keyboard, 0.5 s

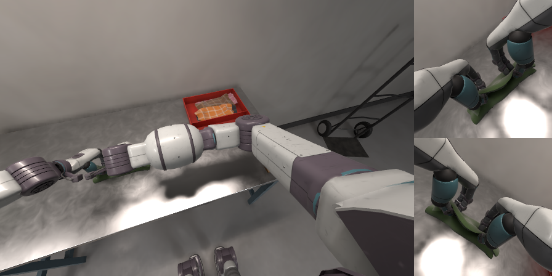R -348 619 299, -8 100 -2, -42 -1 91, 8, tips 21 44 152, 30 71 154, 6 73 154. L -455 619 272, 8 100 1, 2 0 -100, 1, tips 22 -49 151, 30 -70 153, 6 -72 153. Base. Head -14 54. Camera 673, 0 81 58, 100 0 0

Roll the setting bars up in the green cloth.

R> r5 middle 0 0 1 L> r5 s1 z6 thumb 0 4 1 index 0 -1 0 middle 0 -2 1
